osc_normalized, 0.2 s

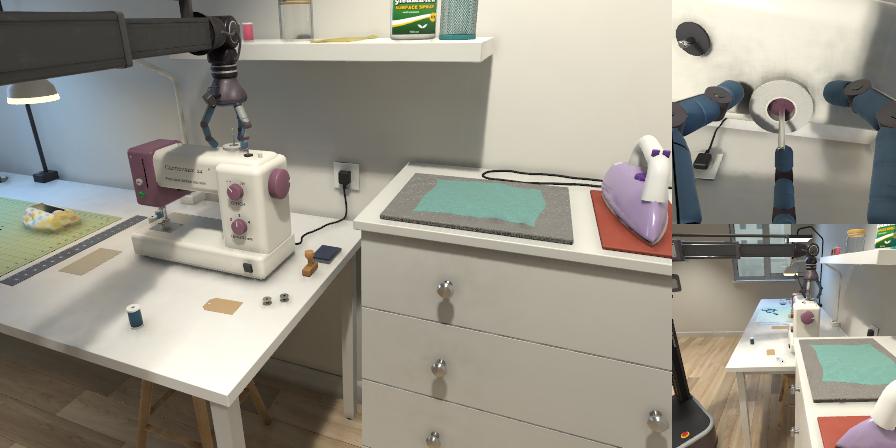R 603 761 312, 1 2 -100, -41 91 1, 72, tips 0 -44 147, 38 22 146, -38 22 147. Camera 411 -395 579, 34 85 -40, 93 -38 -2

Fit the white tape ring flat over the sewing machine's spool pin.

[0.002, 0.005, 0.026, 0.164, -0.118, 0.006, -0.30, 0.000, -0.024, 0.000, 0.017, 0.009, 0.000, -0.016, 0.015, 0.000]
